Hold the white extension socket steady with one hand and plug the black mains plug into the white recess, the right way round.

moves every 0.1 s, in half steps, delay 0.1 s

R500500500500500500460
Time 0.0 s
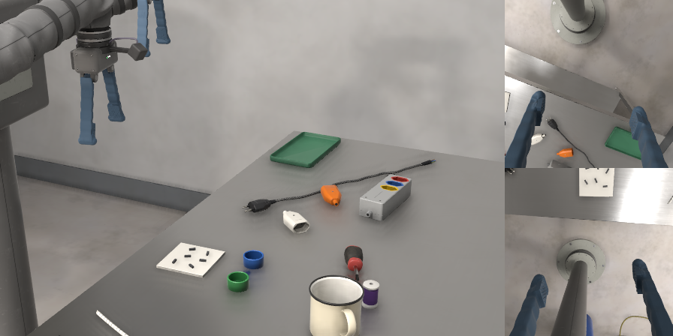C522 R430619577500600500478500402124e393573505 L446597657500600500522500598124e450563734

R520506504499504499460
R552514510499508496460
R587524516498512491500
R611530522498516489460
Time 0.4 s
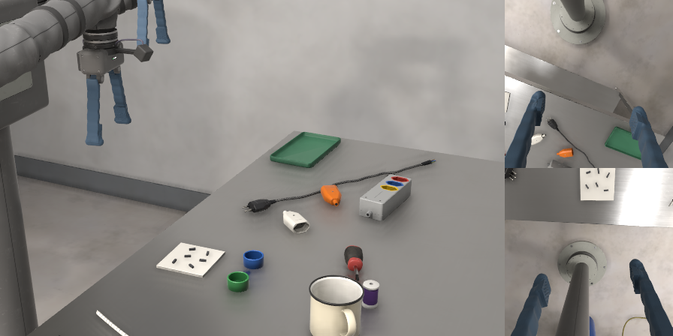C522 R437621578501600499474500403092e396573508 L446597657500600500522500598124e450563734

R623534524496518487484
R629538524496520487500e558522558
R632540524498520486500
R632542524498520486500
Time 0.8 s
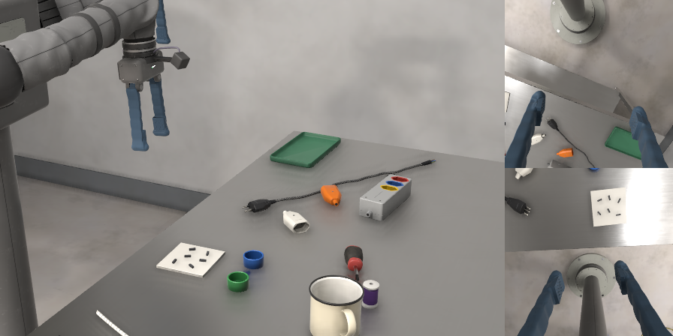C522 R458627582507600497464500407076e406576517 L446597657500600500522500598124e450563734

R632542524499520484500
R632544524498520486500
R630546523498520483500e547536573
R629548521498520483500
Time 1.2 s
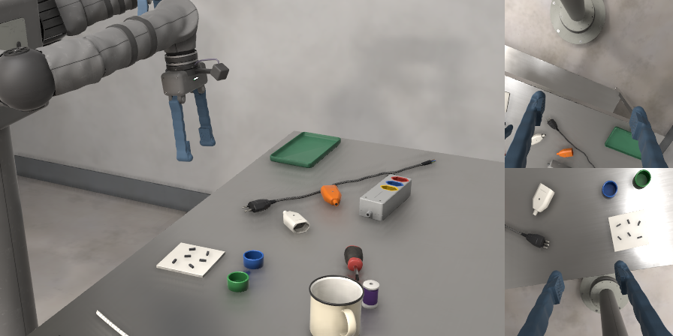C522 R480634586514599495453502412076e414580529 L446597657500600500522500598124e450563734

R626554521500520482500
R626556521500522482500
R623564521501522480500
R621570518500524479500
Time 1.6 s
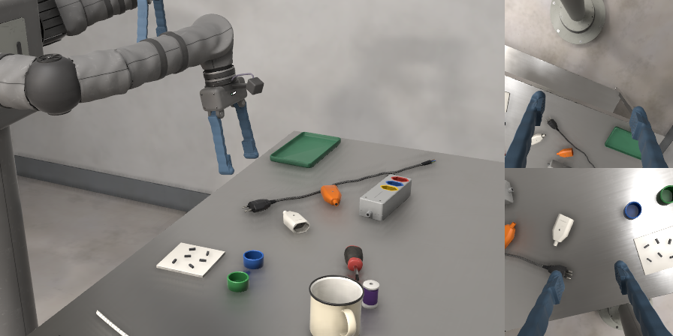C522 R502644590521597492443506418076e421586544 L446597657500600500522500598124e450563734

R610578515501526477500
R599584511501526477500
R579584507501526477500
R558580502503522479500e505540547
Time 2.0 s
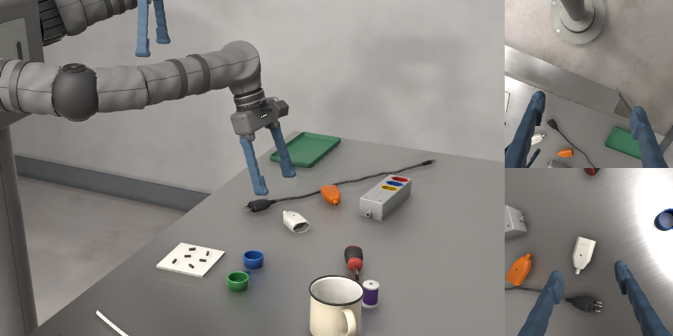C522 R519657592530595489432513428076e425595559 L446597657500600500522500598124e450563734

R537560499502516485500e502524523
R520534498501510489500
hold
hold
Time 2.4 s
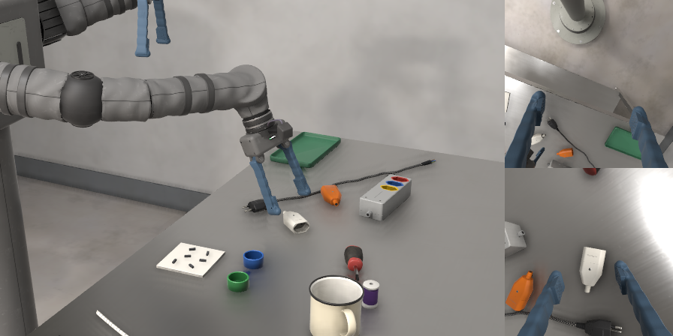C522 R523665592536592487428518433076e425598563 L446597657500600500522500598124e450563734

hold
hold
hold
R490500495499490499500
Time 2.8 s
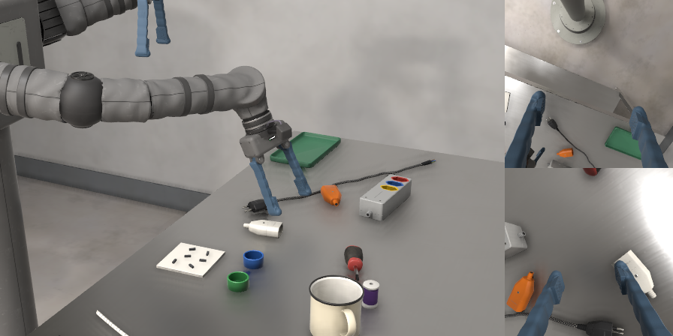C522 R523665592536592487428519433076e425598563 L446597657500600500522500598124e450563734

R482498489496480496500
R470496481493468493500
R463496480492464491500
R460496479491460490500
